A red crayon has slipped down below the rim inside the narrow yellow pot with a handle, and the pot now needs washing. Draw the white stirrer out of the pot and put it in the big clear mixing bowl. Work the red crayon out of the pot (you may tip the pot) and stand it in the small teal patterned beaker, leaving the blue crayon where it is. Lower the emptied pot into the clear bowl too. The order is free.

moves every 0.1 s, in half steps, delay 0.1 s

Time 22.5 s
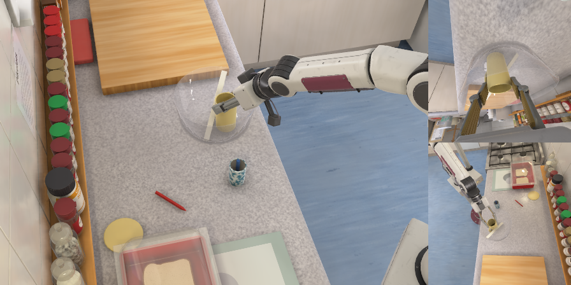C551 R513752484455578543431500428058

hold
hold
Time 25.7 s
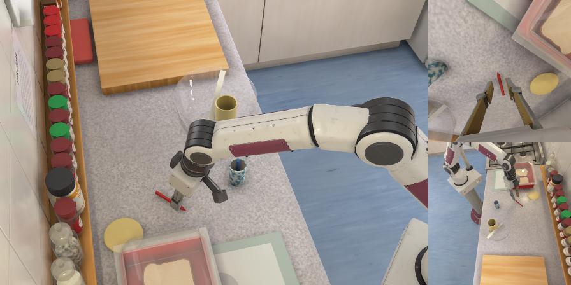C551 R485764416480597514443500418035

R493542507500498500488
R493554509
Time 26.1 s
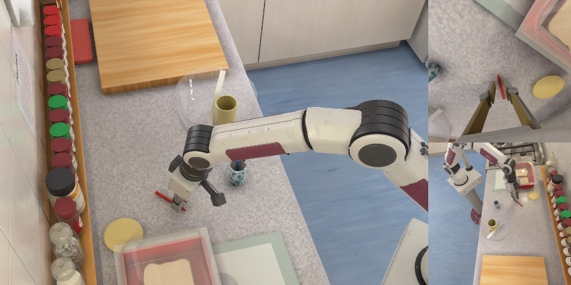C551 R484771417480597514444500417021

R496522504
R498512502
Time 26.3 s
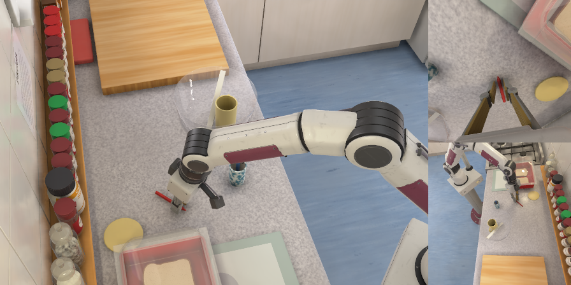C551 R483773417480597514444500417021

hold
R500504500500500500490
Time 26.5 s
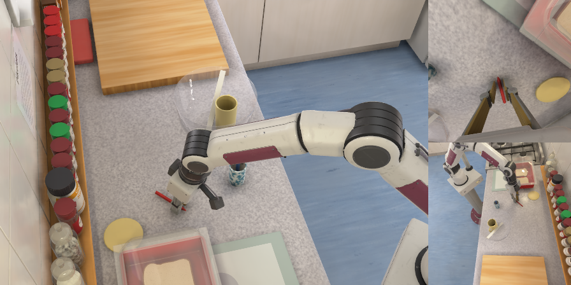C551 R483774417480597514444500417021

R500504500500500500490
R500502500500500500495
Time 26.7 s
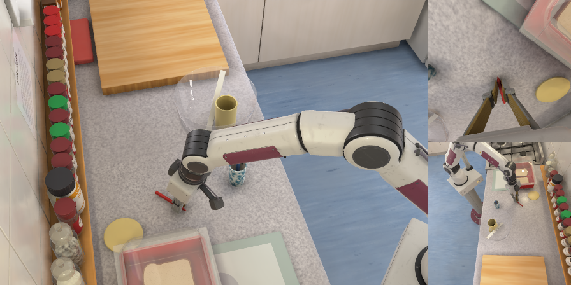C551 R483774417480597514444500417011

hold
hold
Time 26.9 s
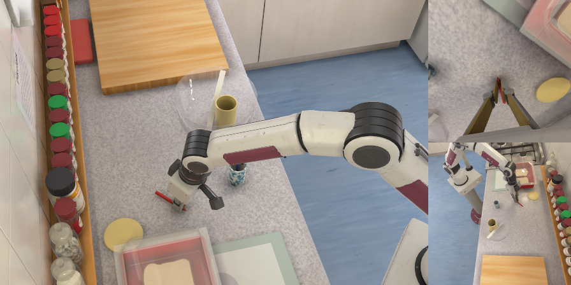C551 R483774417480597514444500417009

R500502500
R500502500500500500497
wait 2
R502478500498502502500
R504452502495508507500
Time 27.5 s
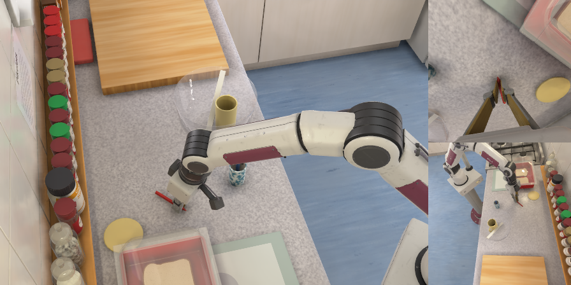C551 R483774417480597514443500418009

R510424503488526517500
R519414506479544527500
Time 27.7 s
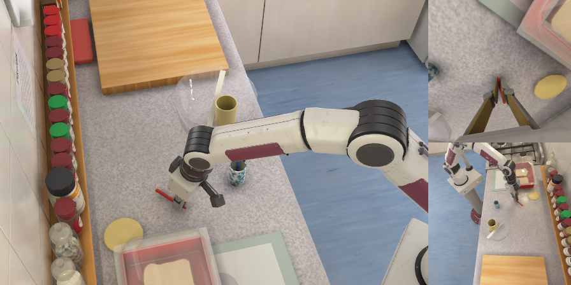C551 R484770417479597513442498419009

R527416505472562535500
R531426507468570540500
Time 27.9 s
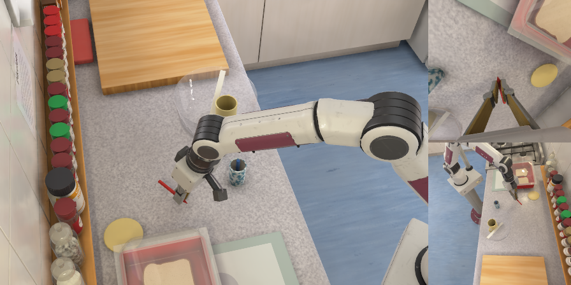C551 R485763418472596510432488428009

R533432508465574542500
R533436508465574544500
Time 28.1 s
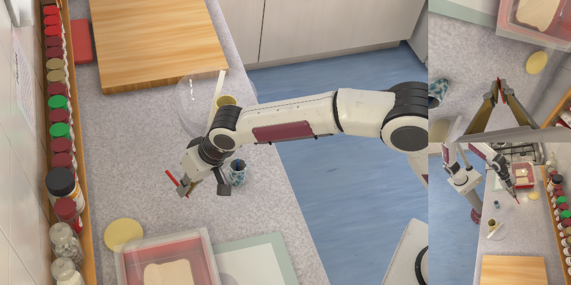C551 R488757418463593508421473445009

R533434510463574544500
R533434508463574544500
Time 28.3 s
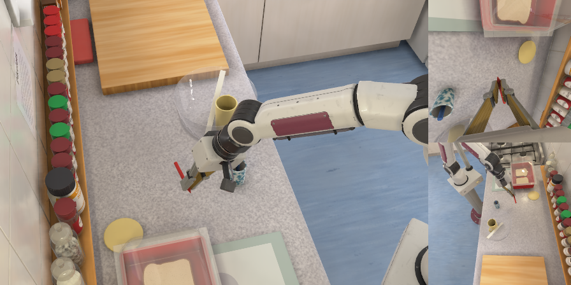C551 R491750419451587508416455471009

R533434510463574544500
R533434510463572544500
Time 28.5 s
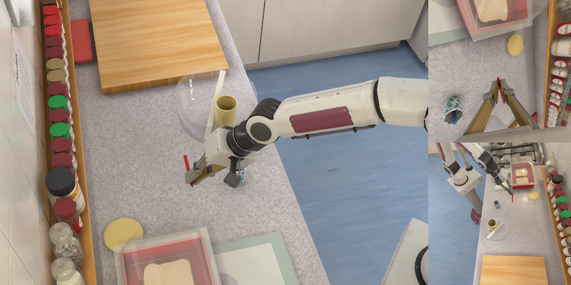C551 R494744420442581510419442495009

R535434510461572545500
R535432510461570547500
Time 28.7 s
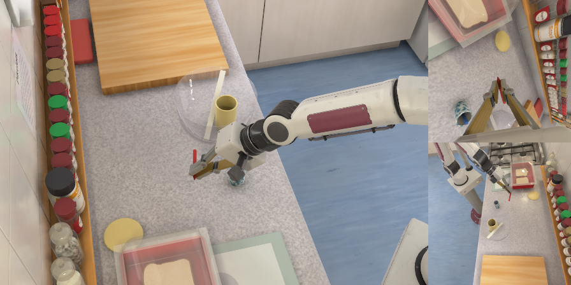C551 R497739421434574515428433518009

R535434510461570549500
R535434510459568551500
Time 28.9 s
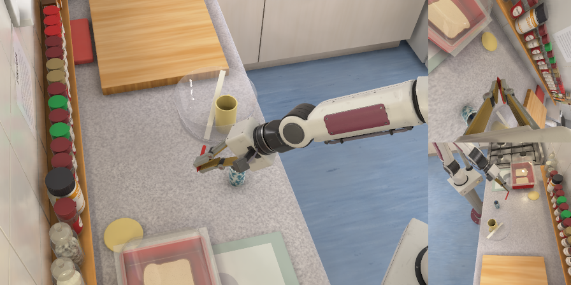C551 R499735421430569519439428534009

R538440512459566551500
R540444514457566551500
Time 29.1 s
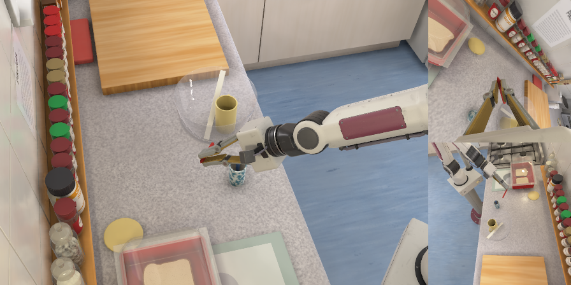C551 R502728422424559528464426557009

R542452513458564553500
R542460511456564553500
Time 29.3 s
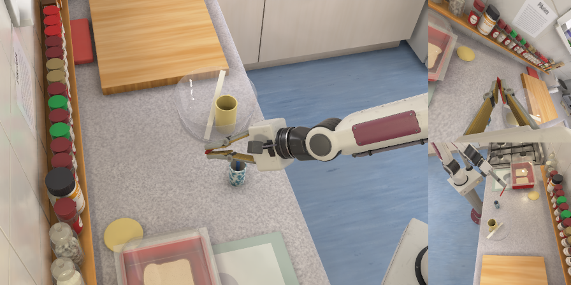C551 R505725423422553533481429567009

R544472513456564553500
R544486513456564553500
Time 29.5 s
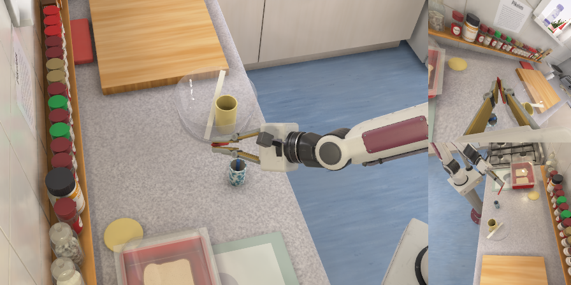C551 R508721424421545541504437577009

R546506513458564553500
R546526513459566551500
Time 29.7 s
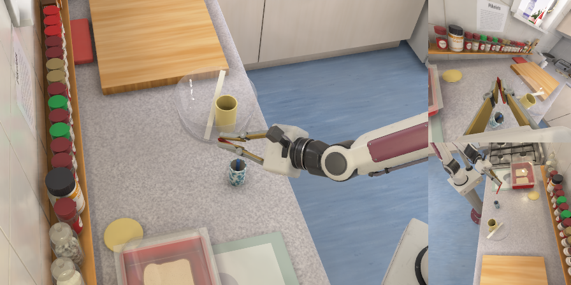C551 R512720425423539550528450582009

R550554514463570548500
R552574516467572546500
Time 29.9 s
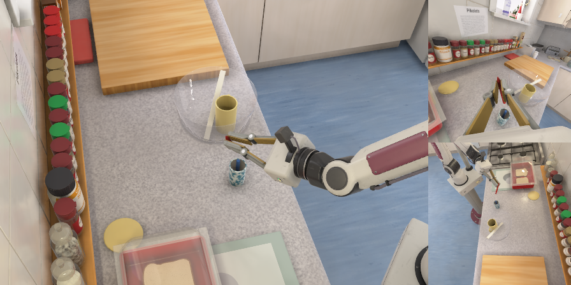C551 R517723426430534562554469578009

R546582519477570543500
R536574520486562540500
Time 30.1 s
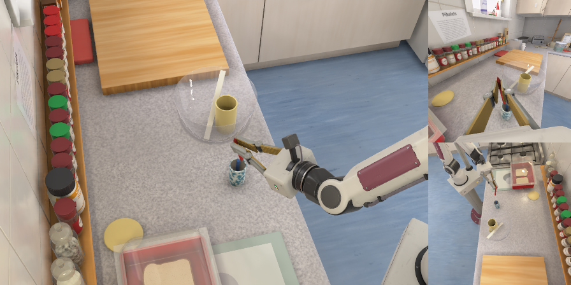C551 R521730428439532573572484567009

R519554522494552535500
R506536521499540528500
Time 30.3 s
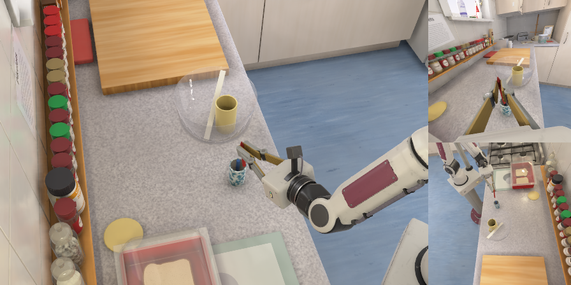C551 R523735429447529579581491558009

R500518516500526516500
R497508510501512508500
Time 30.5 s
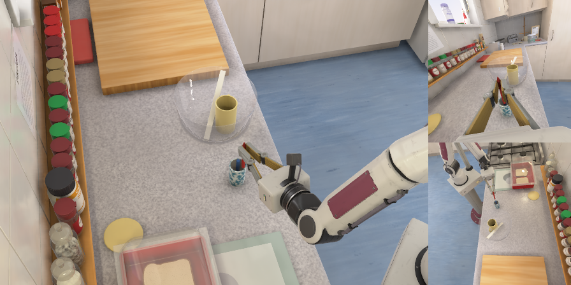C551 R523738431455525586588499547009

R498502504
hold
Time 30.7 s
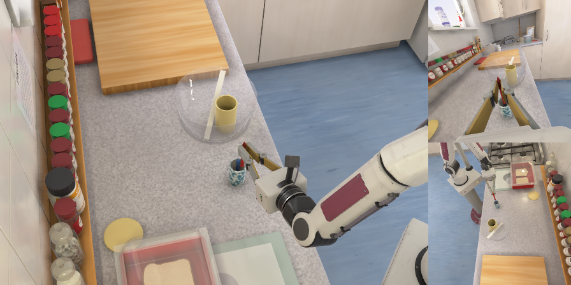C551 R523738432456524586589500545009

R500500500
hold
R498502502
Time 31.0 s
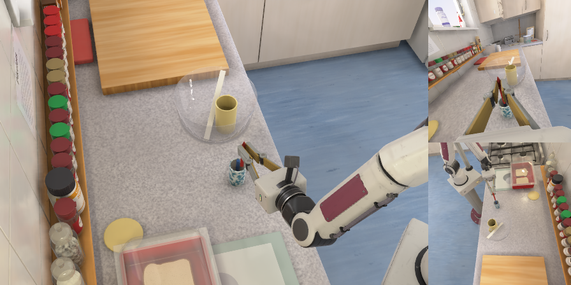C551 R523738432456524587589500545009

R497504506
R495512507
R496524504
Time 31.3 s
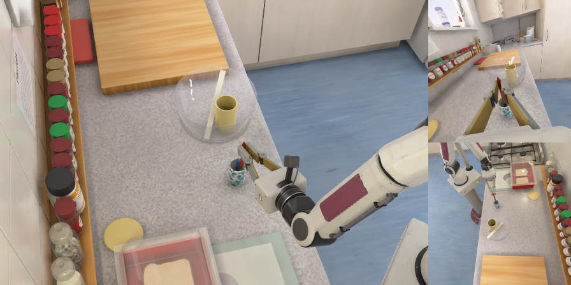C551 R523738432456524586589500545009

R498540502
R500554500
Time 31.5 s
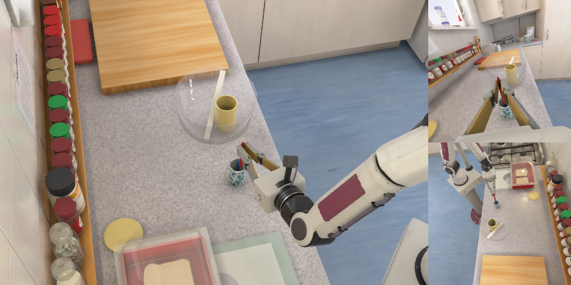C551 R522740433456524586589500545009

R500564500
R500570498
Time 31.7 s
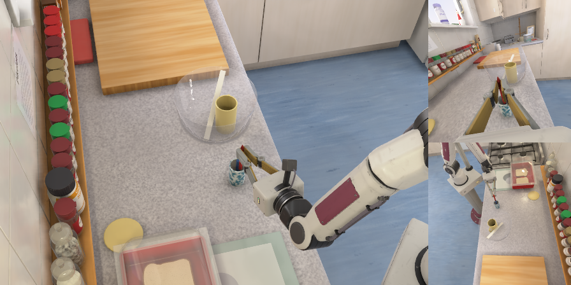C551 R523745433456524587589500545009

R500566498
R500552500
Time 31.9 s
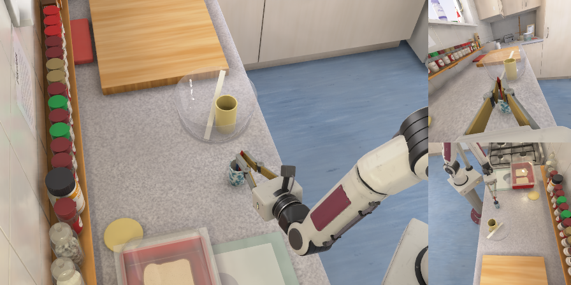C551 R522751433456524587589500545009

R500534500500500500513
hold
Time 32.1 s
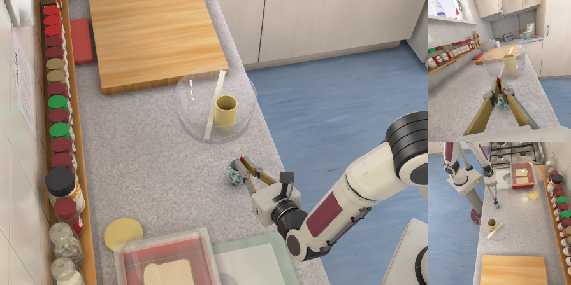C551 R522755433456524587589500545009

hold
R500502500
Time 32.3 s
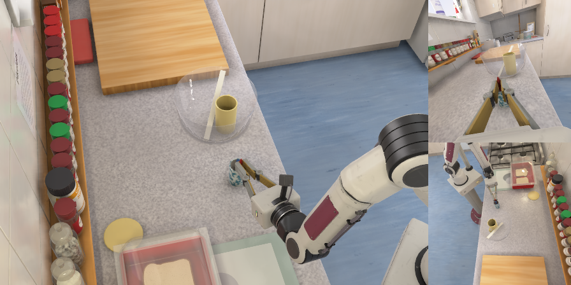C551 R522756433456524587589500545009

hold
hold
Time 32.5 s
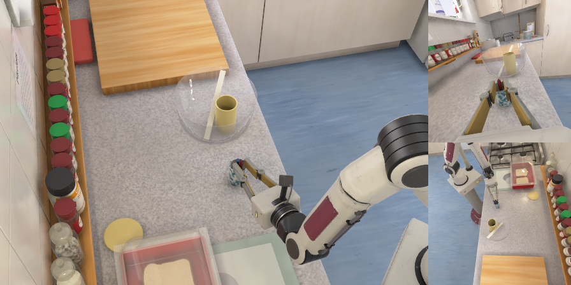C551 R522757433456524587589500545022

hold
hold
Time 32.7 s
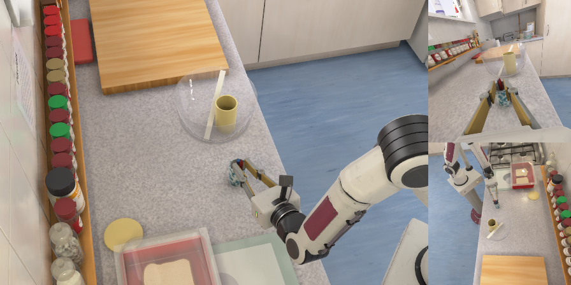C551 R522757433456524587589500545022

R502498498500500500505
R508486485
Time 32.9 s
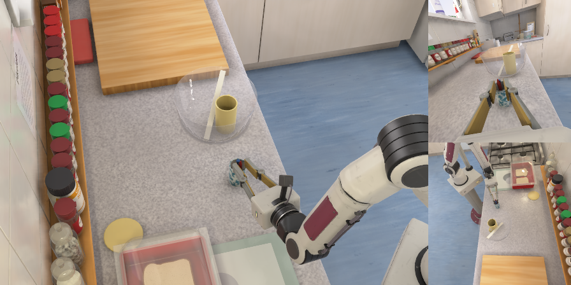C551 R522757433456524587589500545022

R515470470498500496520
R520442462495498491500
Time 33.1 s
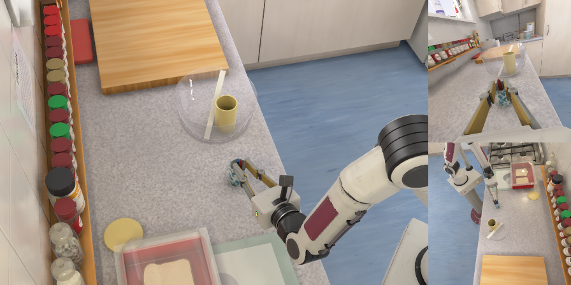C551 R523756432456524587589500545022

R520418460492498485522
R518398464490496479500
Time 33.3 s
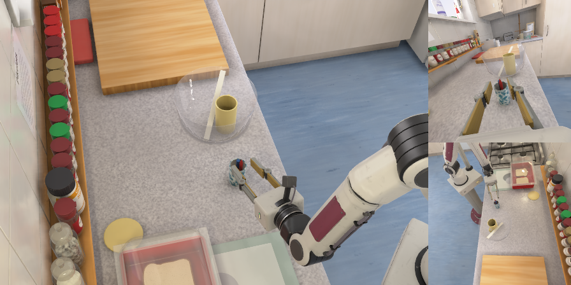C551 R525751428456526586589498546046

R517392468487496475515
R513400472487494477500
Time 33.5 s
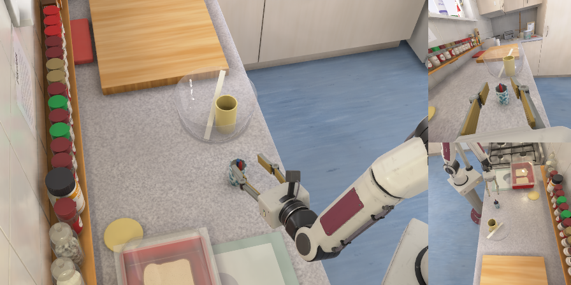C551 R526745426457530585588495546059

R512418479490494481500
R506446485
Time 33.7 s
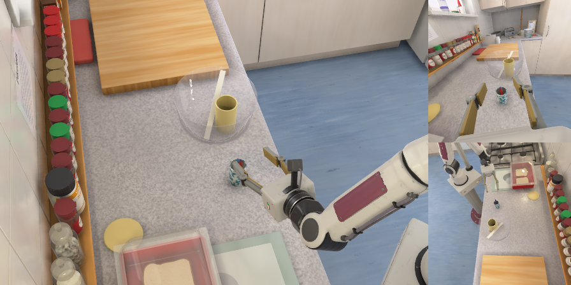C551 R527734423458538583587490548070

R503472494497498492500
hold
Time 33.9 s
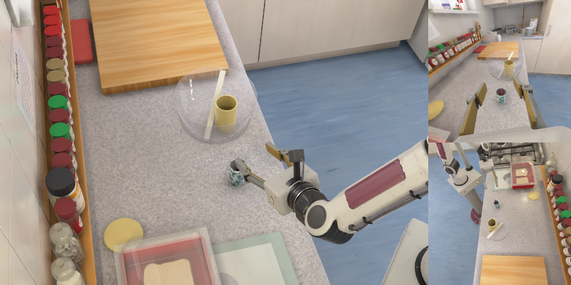C551 R528730422458540582586488550070

hold
hold
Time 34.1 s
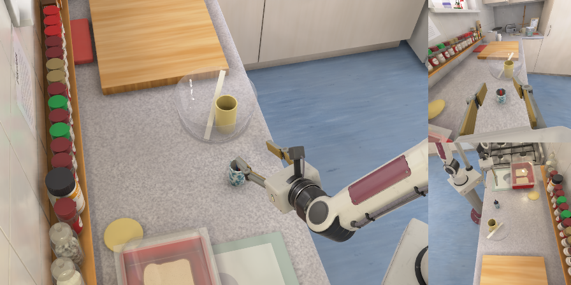C551 R528729422459541581586487550070

hold
hold
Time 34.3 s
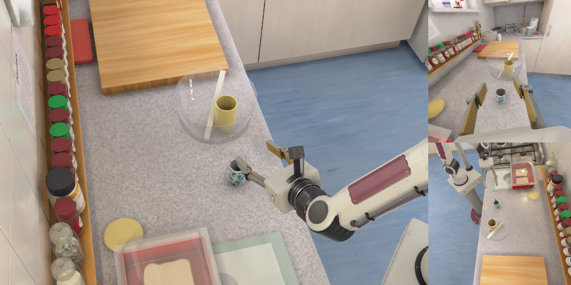C551 R528729422459541581586487550070

hold
hold
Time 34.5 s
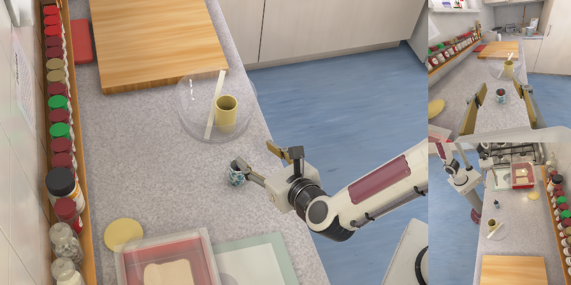C551 R528729422459541581586487550070

hold
hold
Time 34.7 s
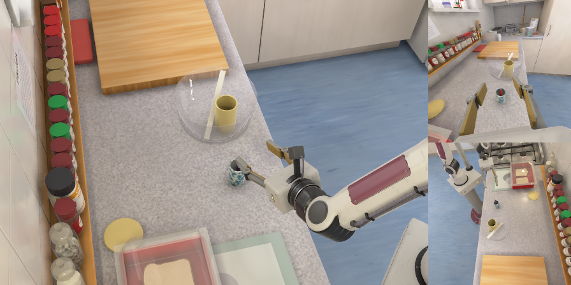C551 R528729422459541581586487550070

hold
hold
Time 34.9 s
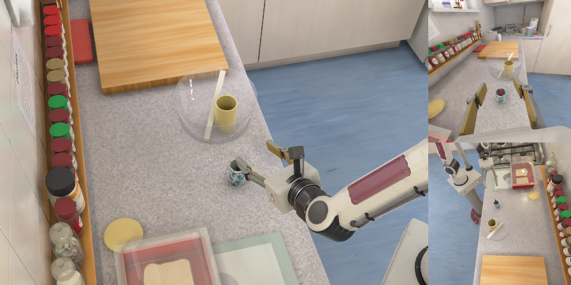C551 R528729422459541581586487550070

hold
hold
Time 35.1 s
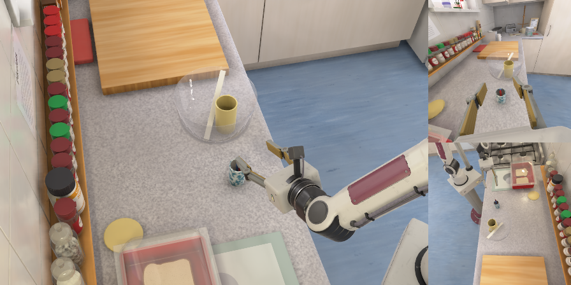C551 R528729422459541581586487550070

hold
hold
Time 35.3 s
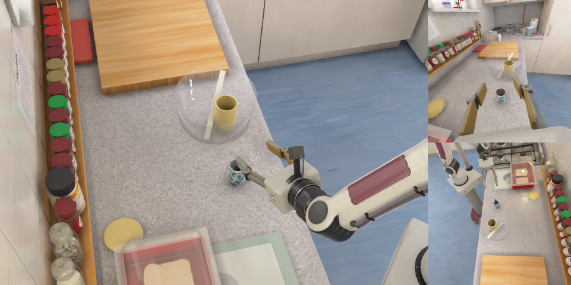C551 R528729422459541581586487550070

hold
hold
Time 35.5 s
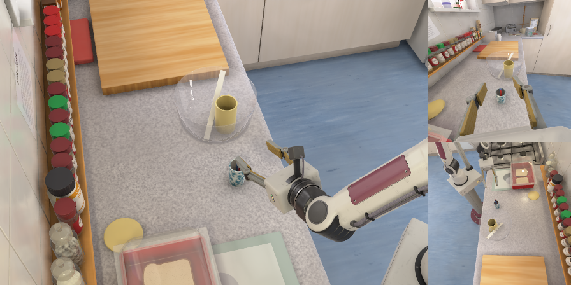C551 R528729422459541581586487550070

hold
hold
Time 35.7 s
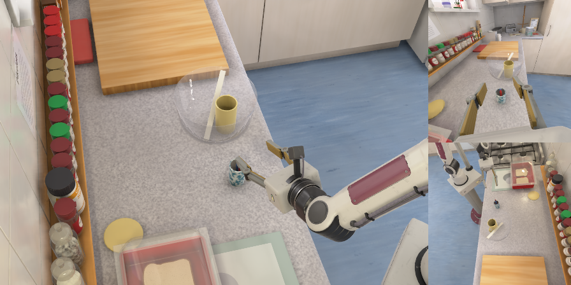C551 R528729422459541581586487550070

done
